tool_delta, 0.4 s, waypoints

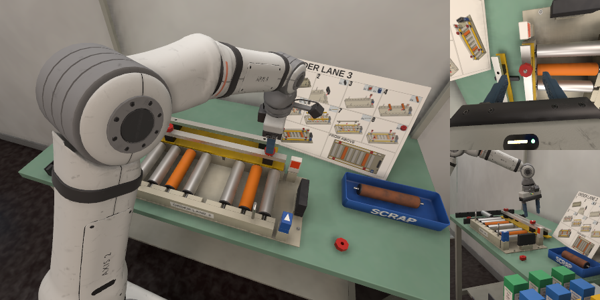R 138 461 506, 6 98 17, -30 18 -94, 64. Base. Camera 616, 1 71 71, 100 -1 0

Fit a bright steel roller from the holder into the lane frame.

R348506498495499499500 B500500500
